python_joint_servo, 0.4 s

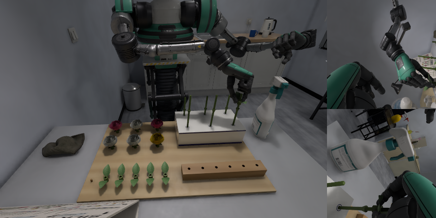R joints 71 -1 -82 78 42 -52 -7, 492 226 985, 49 -3 -87, 13 99 4, 3, tips 15 33 124, 16 58 125, 7 45 63, -10 43 56, -22 42 51. L joints -5 50 31 93 134 -84 -118, 426 388 1112, 73 -51 -45, 24 81 -53, 10, tips 15 -29 124, 15 -65 125, 6 -43 74, -10 -40 66, -22 -39 59. Torso joints 330. Base. Camera 961 -97 1272, -84 6 -54, 9 100 -3
right.servo_j([1.242, -0.016, -1.429, 1.368, 0.739, -0.902, -0.116])
right.gripper.move(0.003)
right.move_thumb(0.015, 0.033, 0.124)
right.move_index(0.016, 0.058, 0.125)
right.move_middle(0.007, 0.045, 0.063)
right.move_ring(-0.010, 0.043, 0.056)
right.move_little(-0.022, 0.042, 0.051)
left.servo_j([-0.093, 0.868, 0.549, 1.617, 2.342, -1.459, -2.060])
left.gripper.move(0.010)
left.move_thumb(0.015, -0.029, 0.124)
left.move_index(0.015, -0.065, 0.125)
left.move_middle(0.006, -0.043, 0.074)
left.move_ring(-0.010, -0.040, 0.066)
left.move_little(-0.022, -0.039, 0.059)
torso.move(0.330)
base.move(0.000, 0.000, 0.000)

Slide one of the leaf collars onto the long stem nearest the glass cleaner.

right.servo_j([1.227, -0.018, -1.445, 1.353, 0.724, -0.877, -0.112])
right.gripper.move(0.011)
right.move_thumb(0.015, 0.026, 0.124)
right.move_index(0.015, 0.066, 0.125)
right.move_middle(0.007, 0.045, 0.065)
right.move_ring(-0.010, 0.042, 0.057)
right.move_little(-0.021, 0.041, 0.051)
left.servo_j([-0.092, 0.867, 0.547, 1.615, 2.341, -1.460, -2.062])
left.move_little(-0.021, -0.040, 0.058)
